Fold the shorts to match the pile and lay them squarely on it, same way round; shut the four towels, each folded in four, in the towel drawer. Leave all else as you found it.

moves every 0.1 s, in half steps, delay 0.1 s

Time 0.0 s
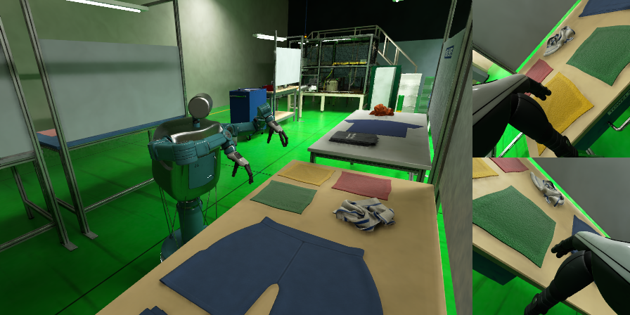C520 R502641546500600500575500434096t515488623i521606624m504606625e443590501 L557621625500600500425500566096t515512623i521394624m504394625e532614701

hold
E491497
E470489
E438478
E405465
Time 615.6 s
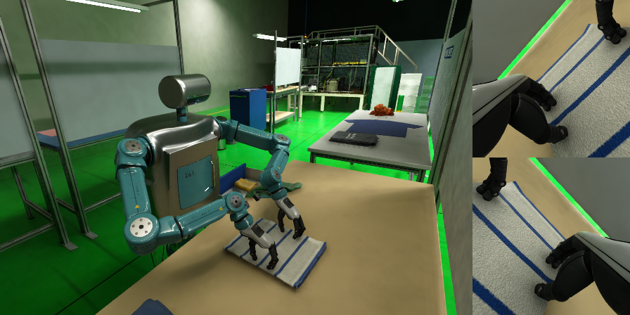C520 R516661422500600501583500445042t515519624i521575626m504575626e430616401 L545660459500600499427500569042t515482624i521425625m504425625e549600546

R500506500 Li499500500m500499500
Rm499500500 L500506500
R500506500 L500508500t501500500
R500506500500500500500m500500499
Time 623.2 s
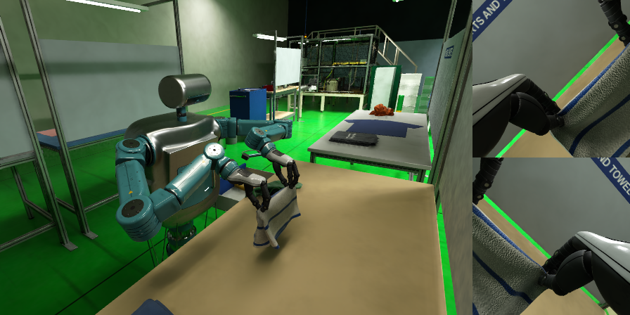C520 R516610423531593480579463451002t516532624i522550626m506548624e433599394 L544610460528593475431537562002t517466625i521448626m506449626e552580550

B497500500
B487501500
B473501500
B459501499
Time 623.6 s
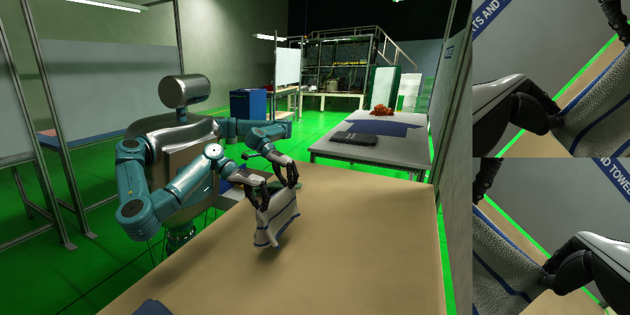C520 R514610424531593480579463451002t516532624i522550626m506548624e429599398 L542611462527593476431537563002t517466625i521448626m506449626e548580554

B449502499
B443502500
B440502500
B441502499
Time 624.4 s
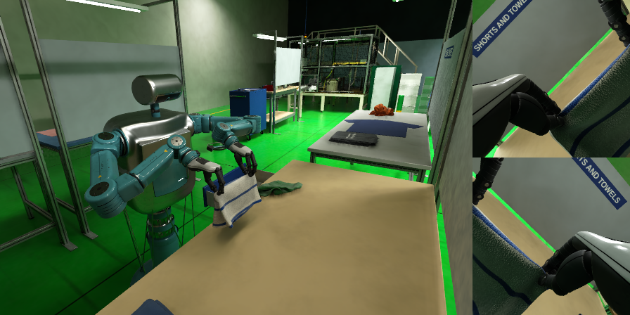C520 R479610452531593480579463451002t516532624i522550626m506548624e396599424 L508610490528593475432537563002t517466625i521448626m506449626e516580580

B490501500
B494507500
B488517500
B477529500
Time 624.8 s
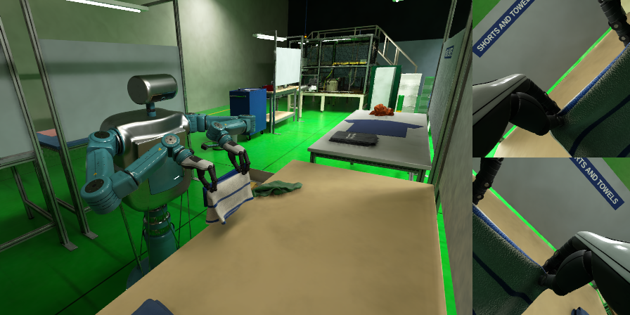C520 R475610457531593480579463451002t516532624i522550626m506548624e391599429 L503610494528593476431537563002t517466625i521448626m506449626e511580585

B468537500
B463541500
B464541501
B468536501
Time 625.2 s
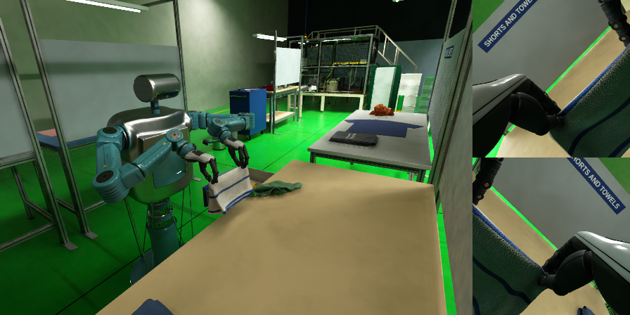C520 R474610476531593480579463451002t516532624i522550626m506548624e391599448 L502610514528593475431537563002t517466625i521448626m506449626e510580604

B476528500
B486516500
B495507500
B499508500
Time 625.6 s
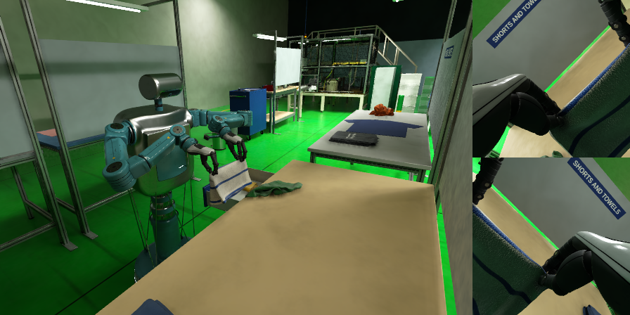C520 R473610494531593480579463451002t516532624i522550626m506548624e390599465 L501610531528593475431537563002t517466625i521448626m506449626e509580621

B498518500
B495531500
B492542500
L502500504 B491551499
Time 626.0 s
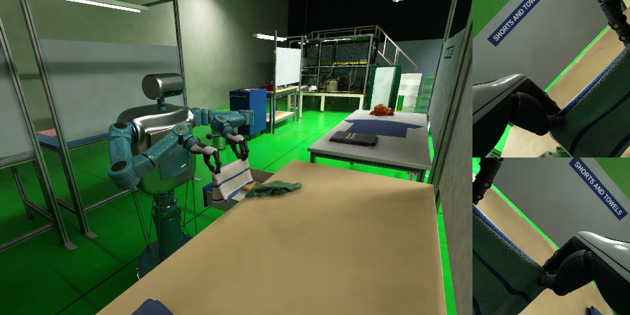C520 R476610499531593480579463451002t516532624i522550626m506548624e393599472 L504610537528593476431537563002t517466625i521448626m506449626e513580627

B490557499
B489561499
B488564500
B488564500
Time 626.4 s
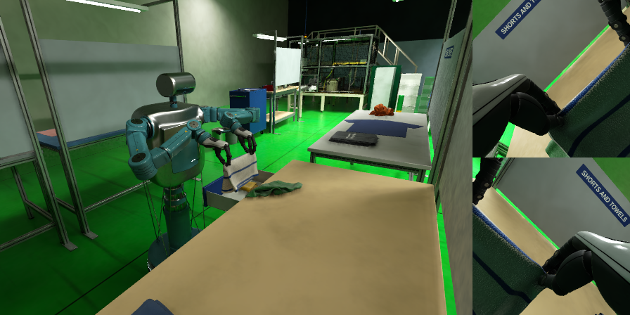C520 R487610521531593480579463451002t516532624i522550626m506548624e404599494 L516610559527593475431537563002t517466625i521448626m506449626e524580649

B489561499
B490557499
B491551499
B492542500
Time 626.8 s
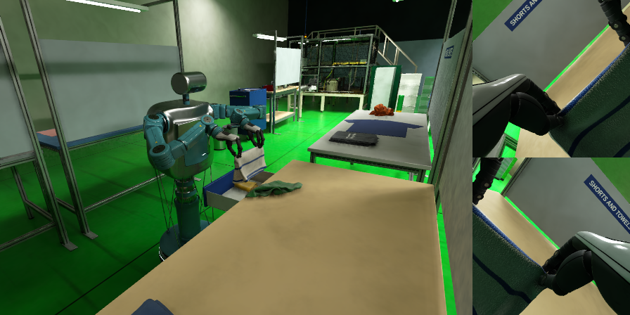C520 R500610546531593480579463451002t516532624i522550626m506548624e416599518 L528610583527593475432537563002t517466625i521448626m506449626e536580673

B494532500
B496522500
B498511500
hold
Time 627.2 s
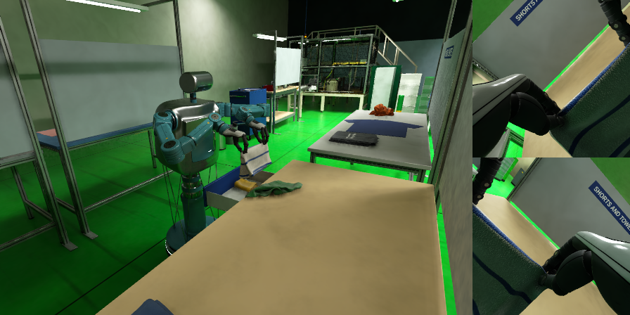C520 R507610560531593480579463451002t516532624i522550626m506548624e423599532 L535610597527593475432537563002t517466625i521448626m506449626e543580687

hold
hold
hold
hold
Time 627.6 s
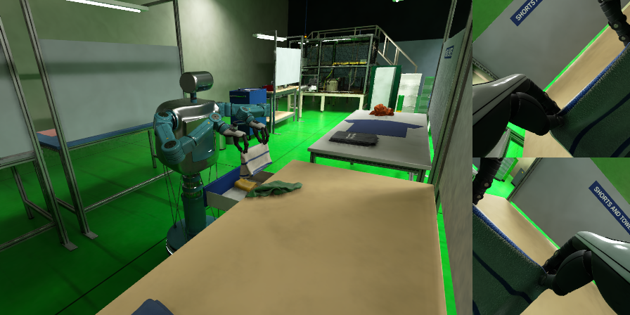C520 R507610560531593480579463451002t516532624i522550626m506548624e423599532 L535610597527593475432537563002t517466625i521448626m506449626e544580687

hold
hold
hold
hold
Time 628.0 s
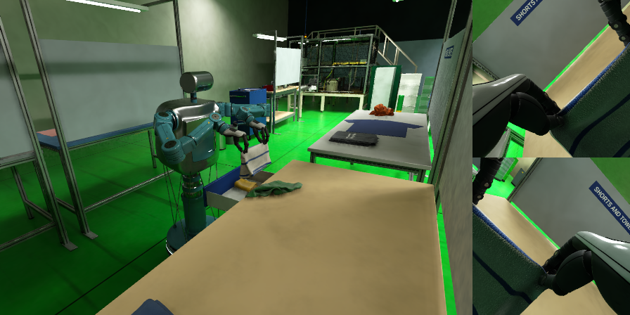C520 R507610560531593480579463451002t516532624i522550626m506548624e423599532 L535610597527593475432537563002t517466625i521448626m506449626e544580688

hold
hold
hold
hold
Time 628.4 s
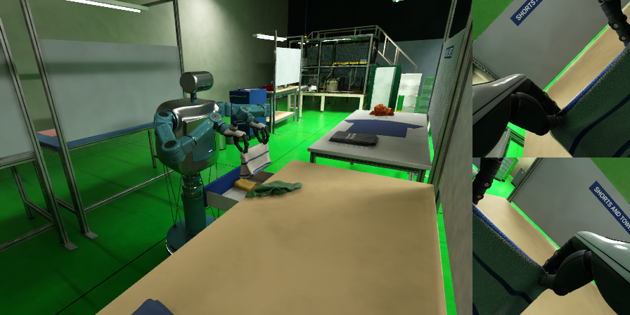C520 R507610560531593480579463451002t516532624i522550626m506548624e423599532 L535610597527593475432537563002t517466625i521448626m506449626e544580688

hold
hold
hold
hold
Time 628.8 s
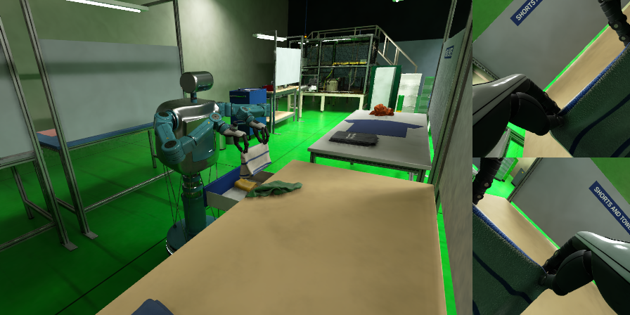C520 R507610560531593480579463451002t516532624i522550626m506548624e423599532 L535610597527593475432537563002t517466625i521448626m506449626e544580688

hold
hold
hold
hold
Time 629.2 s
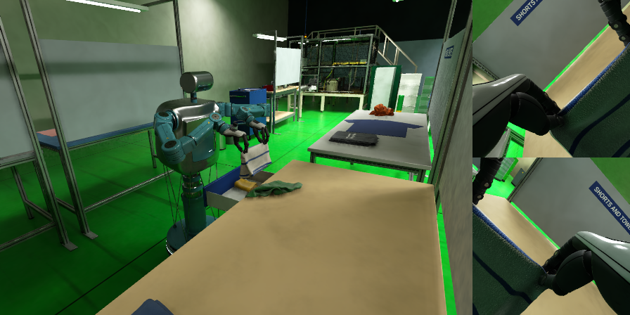C520 R507610560531593480579463451002t516532624i522550626m506548624e423599532 L535610597527593475432537563002t517466625i521448626m506449626e544580688

hold
hold
hold
R499510503 L499510503
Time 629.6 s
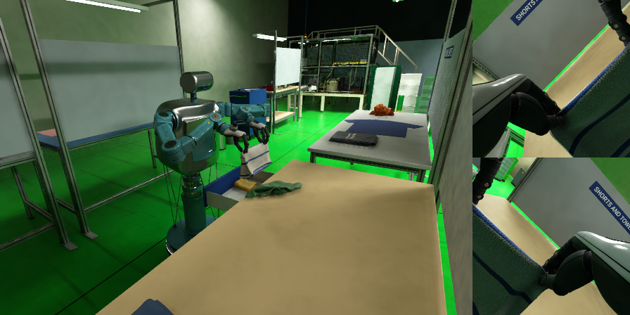C520 R507610560531593480579463451002t516532624i522550626m506548624e423599532 L535610597527593475432537563002t517466625i521448626m506449626e544580688

R500520504499498498500 L498520505499500498500
R498528505 L497528508
R498532505498496496500 L497532508497498499500
R498538505498496496500 L497536508496498497500
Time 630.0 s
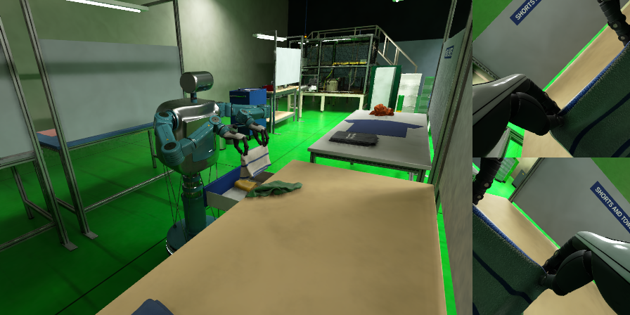C520 R507614561532593480579462452002t516532624i522551626m506548624e422601533 L535615598528593475432538563002t517465625i521448626m506449626e544582688

R498542505498496496500 L497540508
R496546506498496496500 L495544509498498496500
R497548508498496496500 L495548509496498497500e497524504
R497552508498496496500e479522503 L494554510496498497500
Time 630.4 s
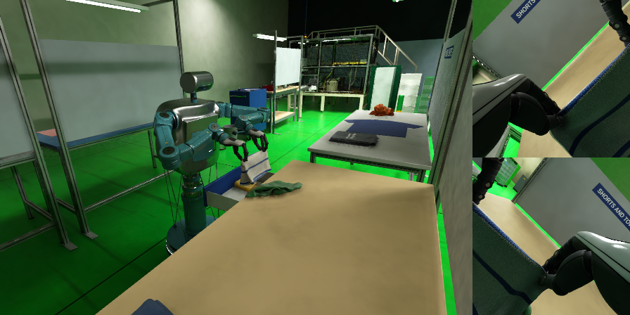C520 R506623562535591480579459455002t517532624i522551626m506548624e419606533 L534623600530591473432540561002t517465625i521448626m506449626e543588690

R496556506498496496500 L495558509496498497500
R495560504498494496500 L495558509496498497500
R495562504498494496500 L496560506498498496500
R497560504498496496500 L498560505498498496500
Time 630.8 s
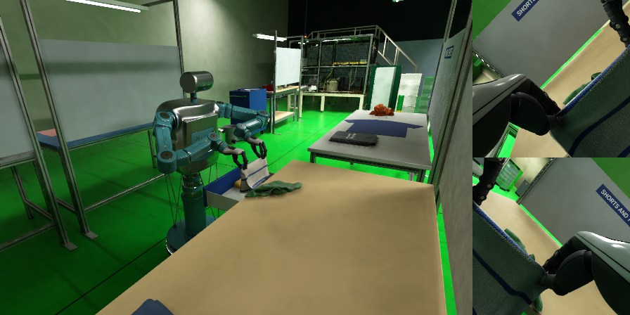C520 R506636563538590480580457458002t517532624i522551626m506548624e414612534 L533635602533590472432543559002t517465625i521448626m506449626e542595691

R497560504498496496500 L497560504e491532500
R497562504e482522509 L497562504497500499500e491530500
R496562502498498496500e484520508 L497560504496500497500e489530501
R496560502498498496500 L497560504e489532501
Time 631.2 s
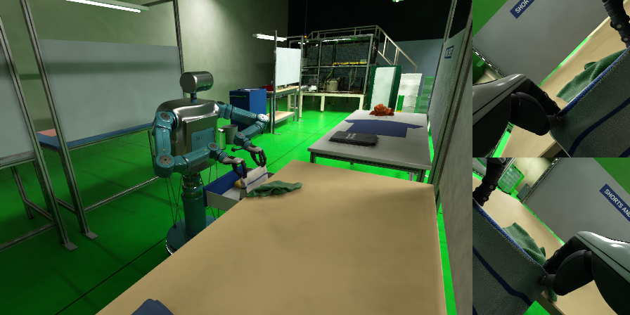C520 R505648564540589480580455460002t517532624i522551626m506548624e409618536 L533648602534589471432545558002t517465625i521448626m506449626e540602691

R494560505499496498500i495471484 L495560504499500498500e487532500
R488556508 L489558510500500500500e487530500
R482552513502498504500 L480552514502500504500e487526502
R472548520503500505500 L472548520504500505500e487526502
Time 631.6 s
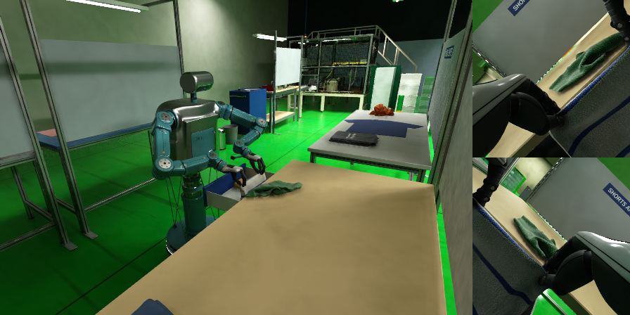C520 R503661565541589480580454462002t517532624i522551626m506548624e406622539 L531661604535589470432546558002t517465625i521448626m506449626e538609691

R467544523503500507500 L467542523504500505500e487524502
R465540524503500507500 L465540524505500506500e490522503
R465540524505500511500 L465540524509500509500
R466540525506500513500 L466540525510500511500
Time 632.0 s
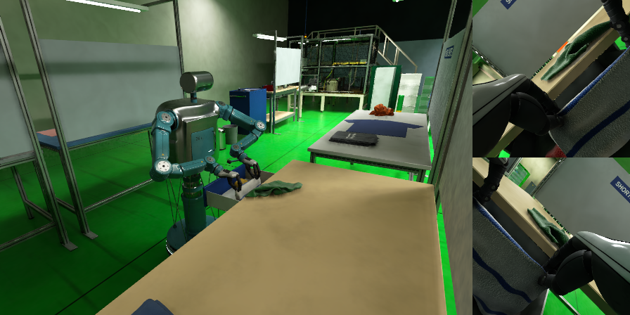C520 R496670570537591482583459461002t517532624i522551626m506548624e403626541 L524670609531591473430541559002t517465625i521448626m506449626e535614692

R466538525506500513500 L464540526510500511500
R464538526506500513500 L464540526510500511500
R464538526506500513500 L464538526510500511500e489516501
R464538526507502514500 L466538525510500511500e491514500
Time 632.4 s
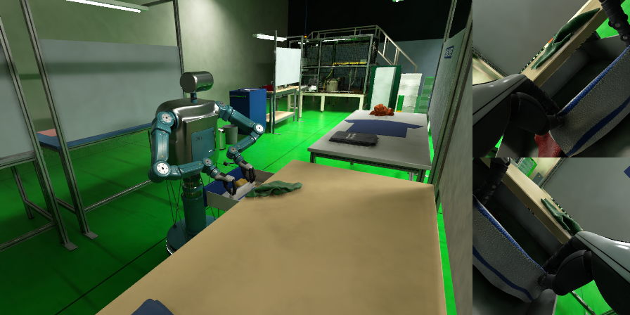C520 R489679576528595487586469459002t517532624i522550626m506547624e400629543 L516679614523595480428531562002t517466625i521448626m506449626e533618693

R466536525507504514500 L466534525511500513500e491514500
R467534524507504514500 L467534524511500513500e490514503
R468530522507502514500 L468530522510500511500e490512503
R472526520507502514500 L472526520510500511500e492510502
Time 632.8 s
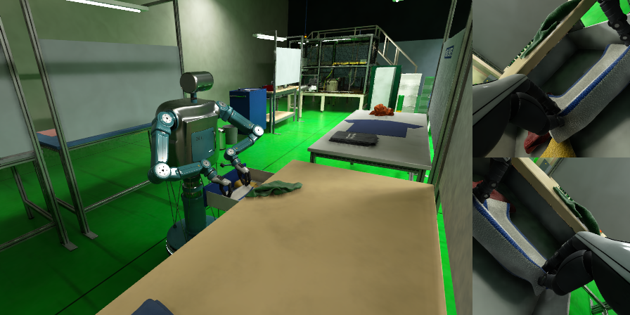C520 R481686581518598491588480456002t517532624i522550626m506547624e399631546 L508686620515598487425520564002t517466625i521448626m506449626e531621693

R476524518506502513500t504539481m499490494 L476524518510500511500e494508501
R480520514507504510500 L480520514509500509500
R483516510507504510500 L484518512509500509500
R486514509505502511500t504540481m501490495 L486514509506500508500
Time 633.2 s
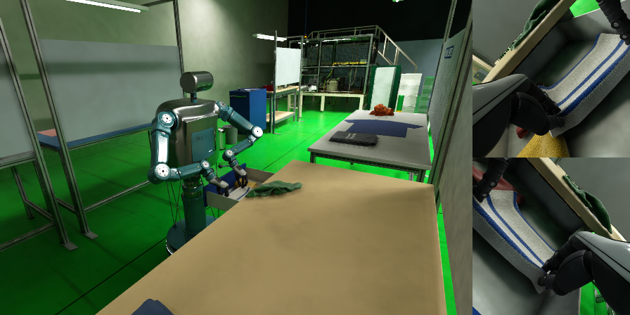C520 R476691585509599495588490453002t516532624i522550626m504547623e398633547 L503691623508599493424511565002t517466625i521448626m506450626e529623693

R490512507503500507500 L490510507505500506500t503459479
R493506503502500504500 L494506505504500505500
Rm501490494
R500500500
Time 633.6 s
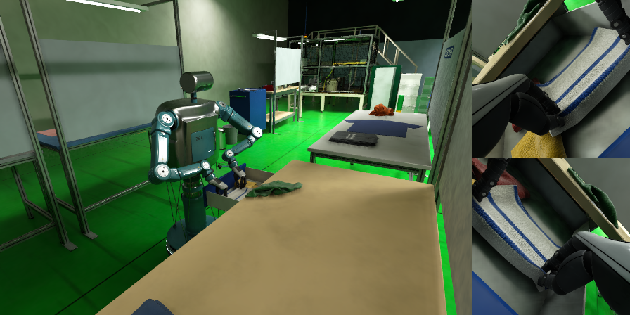C520 R474693586505600497588495453002t516531625i522550625m504546624e398633548 L501693625504600497424505565002t517466625i521448626m506450626e529624693

hold
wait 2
Rt503538482i496475486m499491495 Lt503461481i497526487m499513493
Rt501525490i498490495m499501498 Lt501476490i499512494m499503497
Rt499504498i499508499m498514501 Lt499498498i500493499m498488500
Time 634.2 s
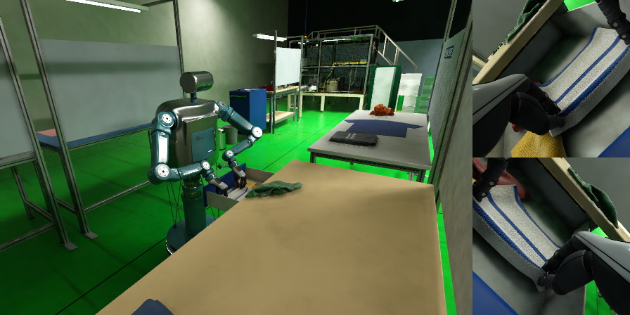C520 R474693586505600497588495453002t517532624i522550626m506547624e398634548 L501693625504600497424505565002t517466625i521449626m506450626e529624693

Rt499493500i499517500m499519502 Lt498509500i499484500m498484500
Rt499490501i500517499m499518502 Lt497511500i498483499m499484500
Rt499490501i500514499m499514501 Lt498512500i499486499
Rt500496500i500505500m500505500 Lt499504500i500495500m500496500
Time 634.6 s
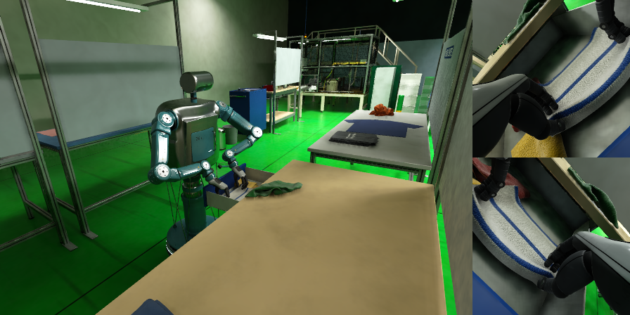C520 R474693586505600497588495453027t515526624i521568625m504567625e398633548 L501693625504600497424505565026t515474625i521432625m504432626e529624693

Rt500500499i500499500 Li501500500
Rt500501500m500498500 Li500502500m500501500
Lt500499500i500502500
hold
hold
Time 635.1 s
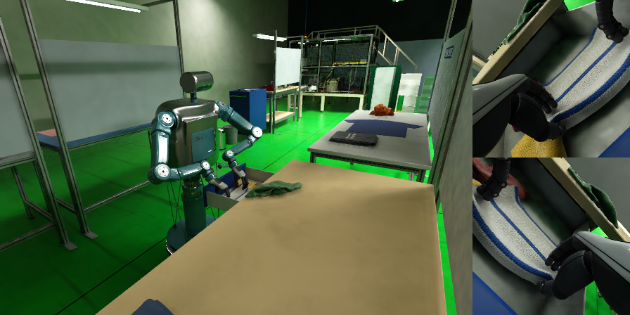C520 R474693586505600497588495453030t515524624i521569625m504569625e398633548 L501693625504600497424505565030t515476624i521431625m504431625e529624693

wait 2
R500494500 L500494500
R500476500 L500476500
R503456501e510488489 L502456499
R503440501e515484484 L502440499
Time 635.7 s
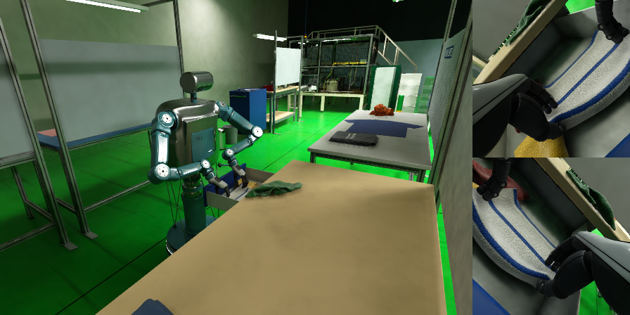C520 R474689586505600497588494453030t515524624i521569625m504569625e398633547 L501689625504600497424505565030t515476624i521431625m504431625e529623693

R504428498e516482483 L505430497e521470497
R504418494e516478481 L509420496500504500500e525460497
R507410488501498502500e517472476 L514412493500508500500e527452500
R512410479501496502500e518466473 L524412491500510500500e528448507
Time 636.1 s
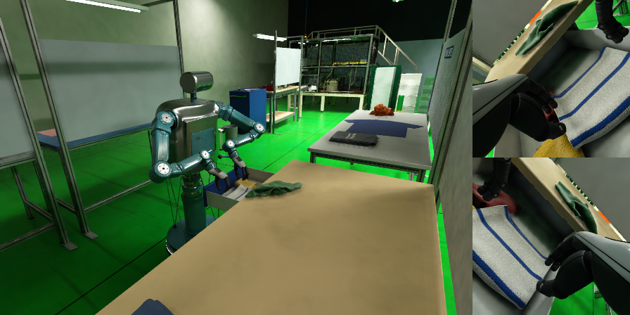C520 R475671585505600498588495453030t515524624i521569625m504569625e402627542 L503671624504600496426505567030t515476624i521431625m504431625e535614693

R517414470500496500500e518460469 L532416487500510500500e527444509
R520418464500496500500 L539420484500510500500e527440514
R524422457500496500500 L544422481500510500500e524438517
R527426449501494502500 L552426479500512500500e520436524
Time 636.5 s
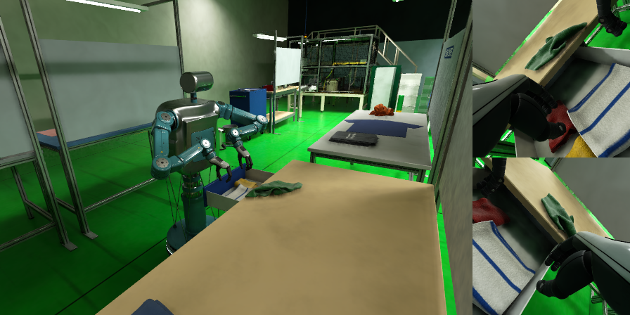C520 R478656579505600498590495456030t515524624i521569625m504569625e404621538 L509656621504600496430505572030t515476624i521431625m504431625e539605695

R532434442502494504500 L559434474503514501500
R536442436502496504500 L566442471504516503500
R537454434502496504500 L567450468504516503500
R535464434502496504500 L563460470504516503500
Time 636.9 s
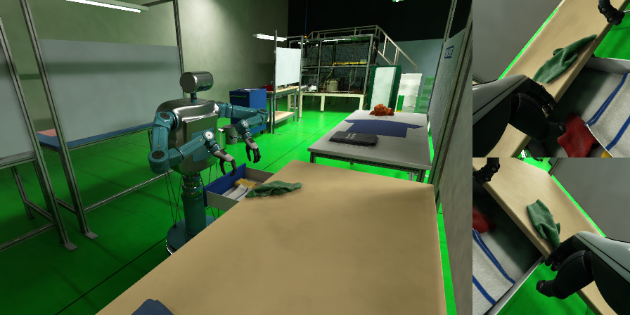C520 R485642567502600499591498459030t515524624i521569625m504569625e406610532 L522643616502600498438503579030t515476624i521431625m504431625e542593700

R530472441502496504500 L558470472504512503500
R524482453 L547478478501510502500
R519488466 L534486484500506500500
R509494482 L516494492
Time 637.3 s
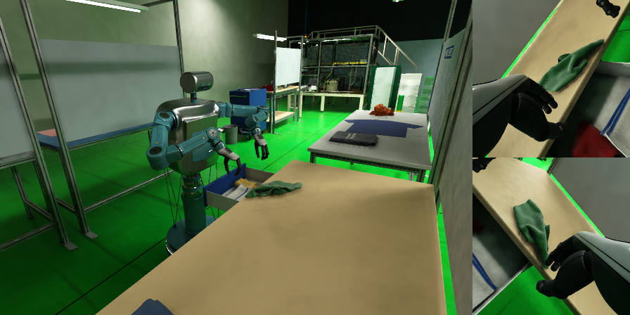C520 R491637556500600500592500461030t515524624i521569625m504569625e406605529 L533637611500600500446500584030t515476624i521431625m504431625e543587701

hold
R500500500500500500500 L500500500500500500500
hold
hold
L504502505500506500500e501492511
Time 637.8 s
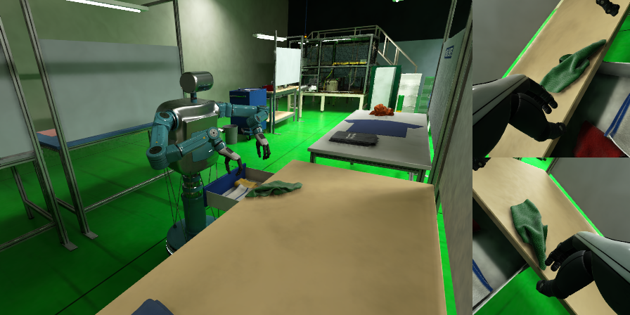C520 R492636554500600500592500461030t515524624i521569625m504569625e406604529 L534636610500600500446500584030t515476624i521431625m504431625e543587701

L507502510500514500500
L511504515500520500500
L514506515500524500500
L516508519500530500500
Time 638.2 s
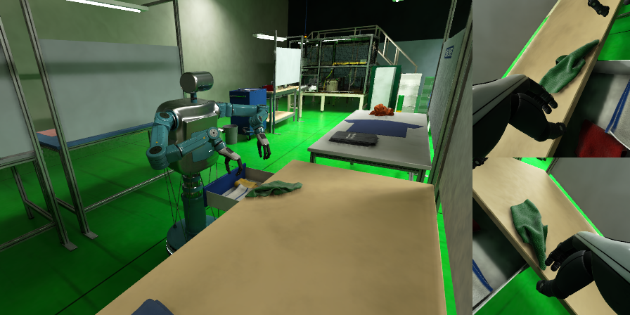C520 R492636554500600500592500461030t515524624i521569625m504569625e406604529 L536637612500600500456500590030t515476624i521431625m504431625e543585705

L517508521500532500500
L519506522500532500500
L519506522500532500500
L519506522500534500500
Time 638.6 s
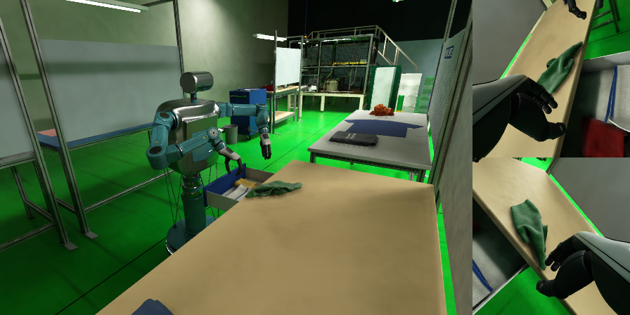C520 R492636554500600500592500461030t515524624i521569625m504569625e406604529 L540638616500600500477500597030t515476624i521431625m504431625e542585712

L518508520500534500500
L519508522500534500500
L519506522500534500500
L519506522502532499500
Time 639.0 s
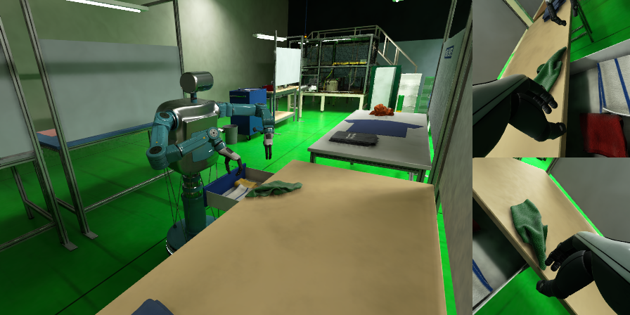C520 R492636554500600500592500461030t515524624i521569625m504569625e406604529 L544640621500600500502501600030t515476624i521431625m504431625e541585716

L518506520502532499500
L516506519500530500500
L515506517500528500500e500500500
L513504514500522500500
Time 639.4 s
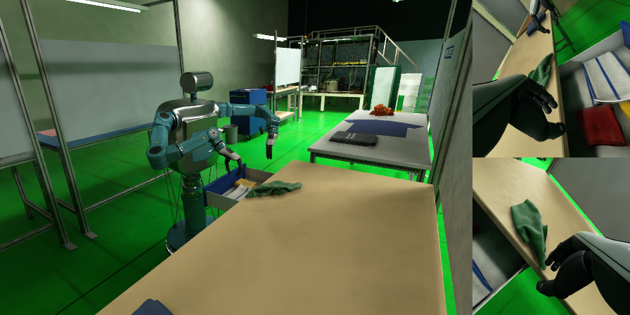C520 R492636554500600500592500461030t515524624i521569625m504569625e406604529 L547641625500600500524500597030t515476624i521431625m504431625e540586717

L509502509500516500500
L503502505500510500500
L501500502
hold
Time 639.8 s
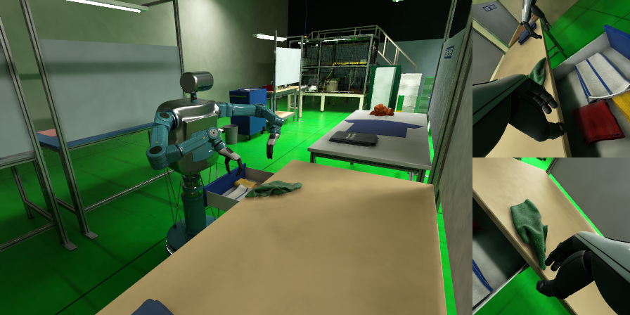C520 R492636554500600500592500461030t515524624i521569625m504569625e406604529 L549642627500600500534500594030t515476624i521431625m504431625e540586717

hold
L510500484500494500500t500503500i500497500m500497500
L521500465500488500500
L530500448497484499500
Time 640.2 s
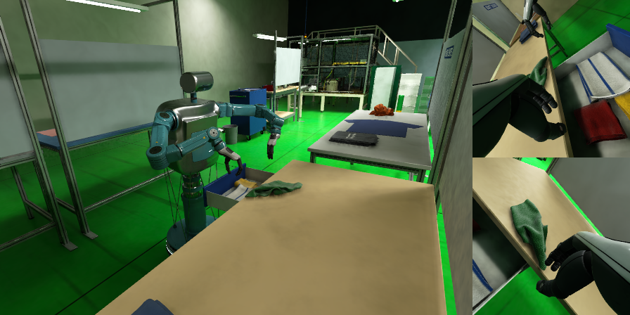C520 R492636554500600500592500461030t515524624i521569625m504569625e406604529 L550642625500600500531500595032t515477624i521430625m504430626e541586716

L534500437496480500500
L538500426496478500500
L540500421496476500500e508498429
L540500417496476500500e505494427
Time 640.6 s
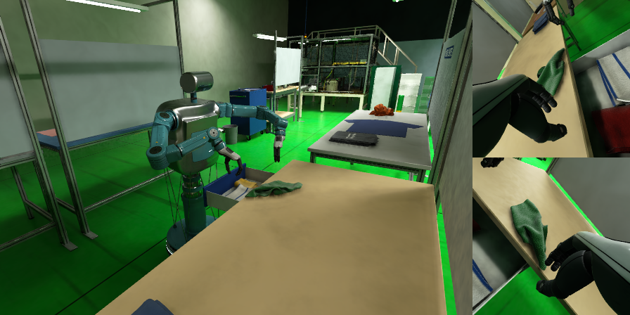C520 R492636554500600500592500461030t515524624i521569625m504569625e406604529 L559642609499600497515503599035t515479624i521428625m504428626e543587701

L538502417496474500500
L535506417496476497500
L533510416495480494500
L533516416494482492500
